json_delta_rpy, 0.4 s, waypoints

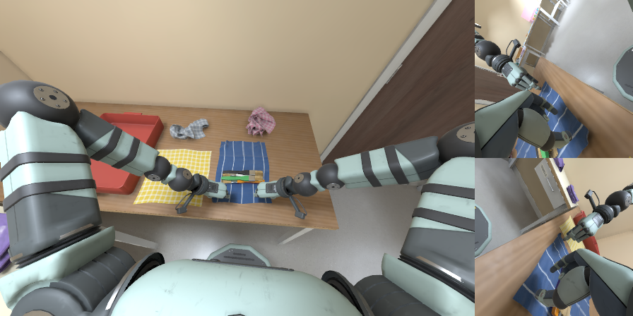R 365 -74 45, 21 1 -98, -2 100 1, 23, tips 13 15 104, 13 64 105, 5 37 63, -9 34 56. L 349 95 46, 21 0 -98, -1 100 0, 22, tips 13 -15 104, 13 -63 105, 6 -37 62, -8 -34 56. Base. Head 5 55. Camera 126 6 640, 57 5 -82, 9 -100 0

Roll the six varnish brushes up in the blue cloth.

{"right": {"position": {"x": -0.3, "y": 0.9, "z": -8.0}, "thumb": {"thumb_x": -0.1, "thumb_y": 0.3, "thumb_z": 0.0}, "index": {"index_x": 0.1, "index_y": 0.4, "index_z": 0.0}, "middle": {"middle_x": -0.2, "middle_y": -0.6, "middle_z": 0.7}, "ring": {"ring_x": -0.1, "ring_y": -0.5, "ring_z": 0.2}}, "left": {"position": {"x": 0.0, "y": -2.1, "z": -8.7}, "thumb": {"thumb_x": 0.0, "thumb_y": 0.1, "thumb_z": 0.8}, "index": {"index_x": 0.1, "index_y": 0.3, "index_z": 0.0}, "middle": {"middle_x": 0.0, "middle_y": 1.0, "middle_z": 0.0}, "ring": {"ring_x": 0.2, "ring_y": 0.0, "ring_z": 0.5}}, "base": {"forward": -0.1, "left": 0.0, "turn_left": 0.0}}
